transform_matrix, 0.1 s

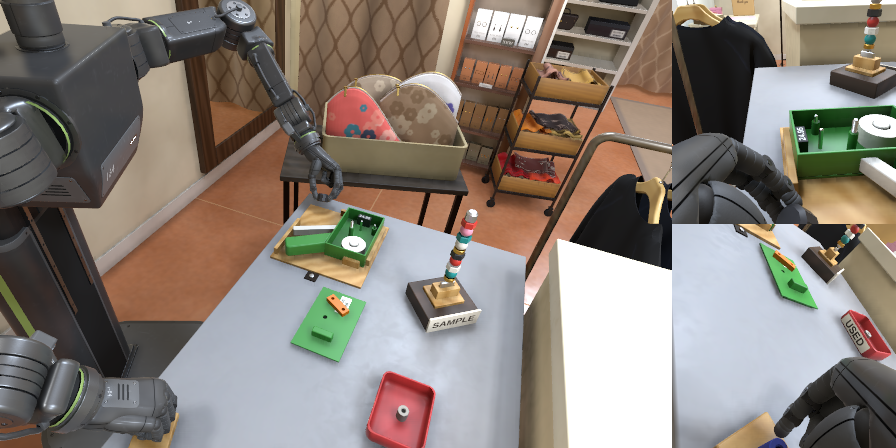R 255 -410 28, 0 0 -100, 95 31 0, 15, tips 13 20 104, 13 59 105, 5 36 62, -8 34 56, -18 33 50. L 497 102 39, -11 -61 -79, -98 17 1, 18, tips 13 -24 104, 20 -56 105, 6 -54 105, -8 -36 47, -18 -35 43. Base. Camera 439 -676 585, 9 77 -63, 100 -6 8
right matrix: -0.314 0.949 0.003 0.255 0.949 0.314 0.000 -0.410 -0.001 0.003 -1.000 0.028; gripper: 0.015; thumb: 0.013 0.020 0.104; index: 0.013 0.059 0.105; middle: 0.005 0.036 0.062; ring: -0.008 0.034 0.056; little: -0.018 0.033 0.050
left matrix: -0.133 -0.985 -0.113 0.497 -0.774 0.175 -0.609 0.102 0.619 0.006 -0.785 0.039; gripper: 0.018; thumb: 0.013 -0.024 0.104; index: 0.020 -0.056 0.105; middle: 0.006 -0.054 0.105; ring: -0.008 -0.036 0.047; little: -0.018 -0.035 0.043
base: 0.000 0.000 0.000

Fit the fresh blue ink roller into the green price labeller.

right gripper: 0.012; thumb: 0.012 0.024 0.104; index: 0.012 0.055 0.105
left matrix: -0.133 -0.985 -0.113 0.497 -0.773 0.175 -0.610 0.102 0.620 0.006 -0.784 0.039; gripper: 0.003; thumb: 0.015 -0.035 0.100; index: 0.019 -0.048 0.103; middle: 0.006 -0.050 0.104; little: -0.018 -0.034 0.043
